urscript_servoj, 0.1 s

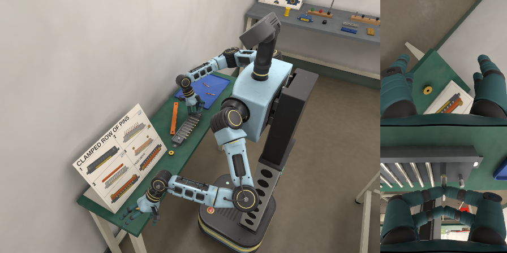R joints 67 26 -90 86 92 -94 146, 371 -90 57, -46 -4 -89, 8 -100 1, 0, tips 19 -7 110, 19 8 110, -19 6 109, -19 -6 109. L joints -53 29 48 124 26 -72 -136, 240 600 83, 23 50 -84, 50 68 54, 112, tips 19 66 131, 19 -66 131, -19 -66 131, -19 66 131. Torso joints 697. Base. Camera -191 911 1134, 37 -59 -72, -85 -53 1
servoj([1.1692, 0.4530, -1.5746, 1.5009, 1.6108, -1.6394, 2.5482]) # right
rq_move(255) # right
set_thumb([0.019, -0.007, 0.110]) # right
set_index([0.019, 0.008, 0.110]) # right
set_middle([-0.019, 0.006, 0.109]) # right
set_ring([-0.019, -0.006, 0.109]) # right
servoj([-0.9167, 0.5132, 0.8444, 2.1715, 0.4579, -1.2555, -2.3729]) # left
rq_move(0) # left
set_thumb([0.019, 0.066, 0.131]) # left
set_index([0.019, -0.066, 0.131]) # left
set_middle([-0.019, -0.066, 0.131]) # left
set_ring([-0.019, 0.066, 0.131]) # left
set_torso([0.697])
set_base([0.000, 0.000, 0.0000])

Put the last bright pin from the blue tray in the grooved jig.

servoj([1.1556, 0.4435, -1.5826, 1.4796, 1.5988, -1.6251, 2.5361]) # right
set_thumb([0.019, -0.003, 0.107]) # right
set_index([0.019, 0.001, 0.105]) # right
set_middle([-0.019, 0.001, 0.106]) # right
set_ring([-0.019, -0.001, 0.105]) # right
set_base([0.000, 0.000, -0.0001])
